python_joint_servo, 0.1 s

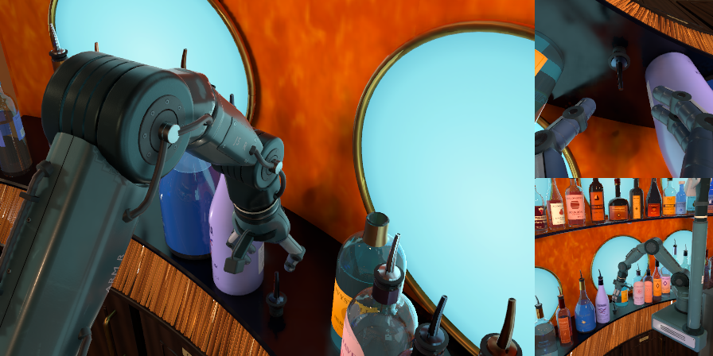R joints 38 -61 35 101 5 28 -101, 547 81 131, 25 15 -96, -50 86 0, 49, tips 0 -32 122, 10 31 123, -10 31 123. Torso joints 924. Camera 173 -410 706, 49 65 -57, 80 -60 0
arm.servo_j([0.665, -1.062, 0.603, 1.755, 0.083, 0.497, -1.769])
arm.gripper.move(0.049)
arm.move_thumb(0.000, -0.032, 0.122)
arm.move_index(0.010, 0.031, 0.123)
arm.move_middle(-0.010, 0.031, 0.123)
torso.move(0.924)

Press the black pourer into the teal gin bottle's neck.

arm.servo_j([0.645, -1.031, 0.681, 1.703, 0.092, 0.464, -1.788])
arm.gripper.move(0.050)
arm.move_thumb(0.000, -0.033, 0.122)
arm.move_index(0.010, 0.032, 0.123)
arm.move_middle(-0.010, 0.032, 0.123)
